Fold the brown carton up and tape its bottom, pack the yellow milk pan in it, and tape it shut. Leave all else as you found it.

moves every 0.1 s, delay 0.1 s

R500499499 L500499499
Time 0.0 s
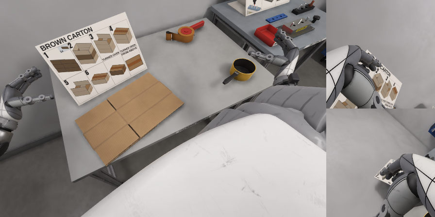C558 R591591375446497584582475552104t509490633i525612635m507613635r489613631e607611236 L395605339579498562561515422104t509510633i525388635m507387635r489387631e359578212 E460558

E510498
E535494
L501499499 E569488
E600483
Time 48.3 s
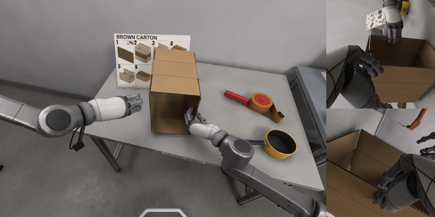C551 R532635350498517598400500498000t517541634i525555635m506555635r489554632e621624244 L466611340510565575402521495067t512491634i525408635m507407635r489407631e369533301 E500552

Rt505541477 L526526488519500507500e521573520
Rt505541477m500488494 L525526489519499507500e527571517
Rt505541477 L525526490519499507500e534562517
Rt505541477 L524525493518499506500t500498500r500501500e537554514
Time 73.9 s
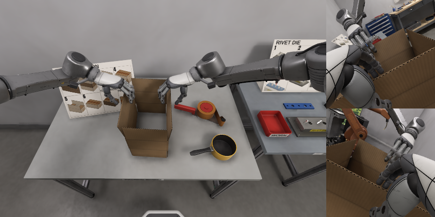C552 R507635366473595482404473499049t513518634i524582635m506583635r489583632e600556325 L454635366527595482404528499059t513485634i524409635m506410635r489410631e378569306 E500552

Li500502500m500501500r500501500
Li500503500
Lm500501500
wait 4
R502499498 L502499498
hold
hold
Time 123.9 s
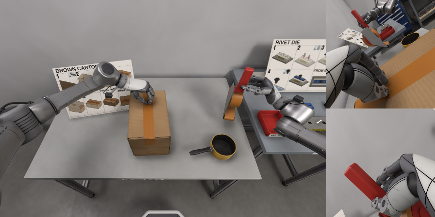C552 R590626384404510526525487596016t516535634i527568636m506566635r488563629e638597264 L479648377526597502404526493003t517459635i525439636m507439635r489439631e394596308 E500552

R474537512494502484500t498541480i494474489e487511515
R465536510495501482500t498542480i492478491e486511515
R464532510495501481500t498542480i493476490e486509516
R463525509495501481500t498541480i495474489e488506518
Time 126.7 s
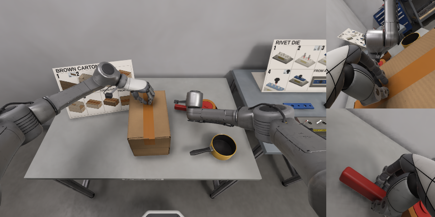C552 R537693402500600500519500598021t515531634i528569636m507568635r489567630e583601315 L479648377526596502404526493005t517460634i525439636m507439635r489439631e395596307 E500552

Rt499491500i498508500m500509500r500513501 Lt498511503
Rt498490500i498510500m500510500r500513501
Rt498491500i499510500m500511500r500512501
Rt499494500i499508500
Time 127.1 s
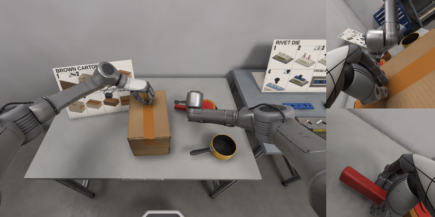C552 R537693402500600500519500598041t514522634i526579636m507579635r489581631e583601315 L479648377526596502404526493004t517460634i525439636m507439635r489439631e395596307 E500552

Rm500504500r500503500 Lt498511502
hold
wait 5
R501499499 Lt498510502
hold
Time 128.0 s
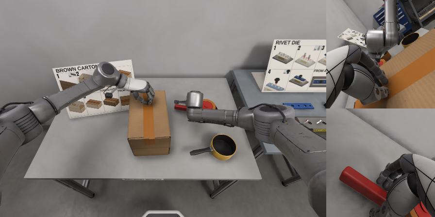C552 R537693402500600500519500598052t513517634i525585636m507585635r489585631e583601315 L479648377526596502404526493004t517459634i525439636m507439635r489439631e395596307 E500552

hold
R500495499 L500506496
R500476499 L500498496
R500456499501499500500t500502500i500498500m500498500r500499500e521475509 L498489496t499505502i500502500m500502500r500502500
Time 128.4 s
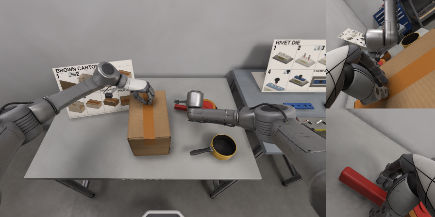C552 R538691402500600500519500598052t513517634i525585636m507585635r489585631e584601315 L479648376526597502404526493005t517460634i525439636m507439635r489439631e395595307 E500552

R501453498502496500500t500504500m500499500r500498500 L493485497t501496500i500506500m500505500r500505500
R501461497503492500500t501511499i500494499m500497499r500494500 L487484497t502489499m500505500r500505500
R500473497505487501500t500502500i500497500m500497500r500498500 L482488497t501490498i500503499m500501500r500504500
R500482498507484502500t500503500i500495500m500494500r500496500 L480490497t502481494i498509496m499504498
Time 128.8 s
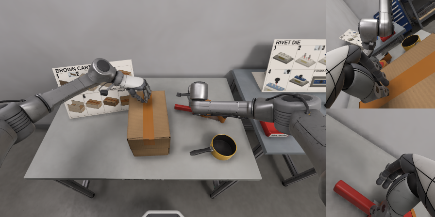C552 R538676401500600503514497599045t514522634i525582635m507583635r489583631e594592316 L476643375526597502404526493000t517460635i525443636m507443635r489443631e391593306 E500552

R501488498508483502500t500501501i500496501r500495500 L479493497t504470487i497516493m499508496
R502488498509482502500t501504501i500494500m500495500r500494500 L479493497t506460476i495524488m499513493
R502488498509482502500t501507500i500494500m500495500r500492500 L481495496501500499500t506460475i493525487
R501488497509482503500t501505500i500493500m500494500r500495500 L485496494502501498500t504465478i492523488
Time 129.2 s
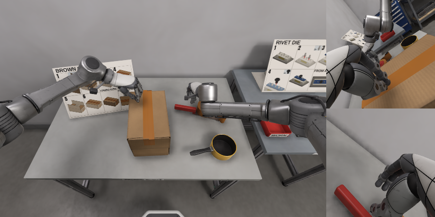C552 R538669401496599514490486598035t514525634i525576636m507577635r489577631e603590313 L468640374526596502404526493000t519449633i528444636m506448633r489445631e386591303 E500552

R501488497509482503500t501506500i500494500m500492500r500493500 L488498493503501497500t504466478i492527486
R501489496508482502500i500494500m500495500 L490500493504501497500t504469481i493525488m500503499
R500489495508482502500t501504500i500494500m500495500r500496500 L491502493505500496500t503470482i493525488
R499490493508483502500t501504500i500494500m500495500r500496500 L491502493505500496500t503474485i494523489m500502500
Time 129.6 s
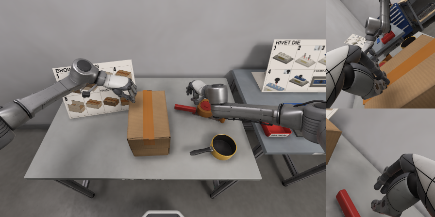C552 R537663401488596525463472589019t516533634i525567636m507569635r489568631e610590308 L462639372530595507405531496000t519447632i526442637m506453631r489445631e381592298 E500552

R498490491509483503500t501504500i500494500m500495500r500496500 L491502492505501496500t502479489i494520491m499500500
R497490489509483503500t501504500i500493500m500495500r500496500 L492501492505501496500t502480490i495519492
R496491487508483502500t501504500i500493500m500495500r500495500 L492503492505501495500t502479490
R495492486508483502500t501504500i500494499m500495500r500496500 L492502493505501495500t502476487i490516492m500502499
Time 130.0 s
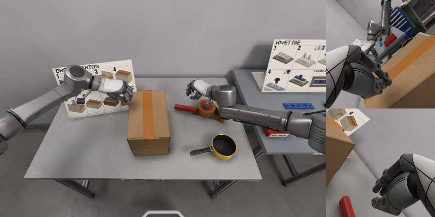C552 R536659398478592533444461573008t516537634i525560636m507563635r489564631e615594301 L458640370536592514407537499000t520444631i530446635m506452631r489445631e378595292 E500552

R494492485508483502500t501504500m500495500r500495500 L492502493505501496500t502481490i491515493m500501500
R493493483508483502500t501504500m500495500r500495500 L492502493505501496500t500488494i492512495m500499501
R493493482508484502500t501504500m500496500r500495500 L492502492505501496500t500492496i492510496m500498501
R492493481507484502500t501504500 L492502492505501496500t500493497i493510496
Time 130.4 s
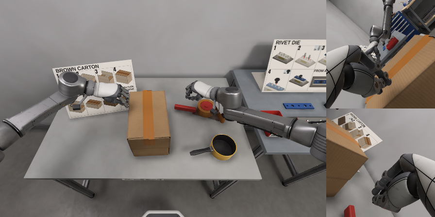C552 R533656392469588536431453555000t517541634i525555635m507557636r489558631e617599296 L455641368542589519409542503000t520443631i530445636m506452632r489445631e376599286 E500552

R492493481507484502500t501508498i499496499m500497499 L492502492505501496500t500492496i494513495
R492493482508483502500t502521491i497488495m499494496e496511494 L492502492505500495500t500490495i494515494
R492493482508483503500t504535481i495479490m499489494e495510496 L492502493505500495500t500490495
R492493482507484502500t506541475i494475487m499488493e496505499 L492502493505501496500t501487493i494516493m501500500
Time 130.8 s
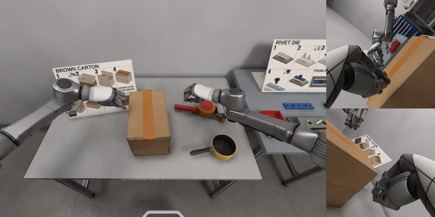C552 R529652384457582538421446528000t518547633i525555635m506553634r489555631e618602292 L452642365548584526413548507000t520444631i528441637m506452632r489445631e374603280 E500552

R492492482507484502500t505539476 L492502493505501496500t501485492i494518492m500501500
R492493482507484502500t505536477i494474486 L492502493505501496500t501484492i494519492
R492493483508483502500t504532480i493474486m500497498 L492502493505501496500t501482490i494521491m500501499
R492492483508483502500t503530482i494475487m500499499 L493503492505501496500t501482490m500501499
